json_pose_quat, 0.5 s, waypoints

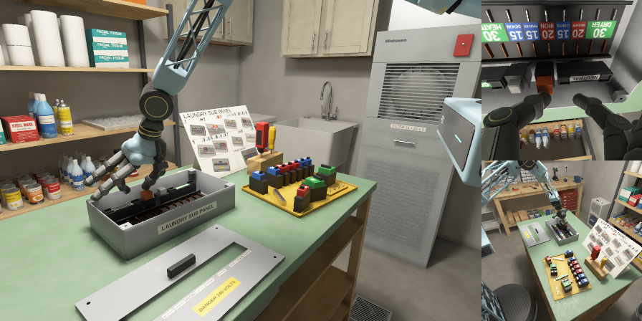R 893 130 99, 39 1 -92, 25 96 12, 35, tips 0 -30 176, 30 124 157, 0 29 178, -30 125 157. Camera 252 626 424, 47 -82 -31, -86 -50 1
{"arm": {"position": [0.893, 0.130, 0.099], "rotation": [0.198, 0.136, 0.970, 0.034], "gripper": 0.035, "thumb": [0.000, -0.030, 0.176], "index": [0.030, 0.124, 0.157], "middle": [0.000, 0.029, 0.178], "ring": [-0.030, 0.125, 0.157]}}

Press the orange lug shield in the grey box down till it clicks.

{"arm": {"position": [0.894, 0.131, 0.090], "rotation": [0.195, 0.132, 0.971, 0.036], "gripper": 0.036, "thumb": [0.000, -0.031, 0.176], "ring": [-0.030, 0.124, 0.157]}}
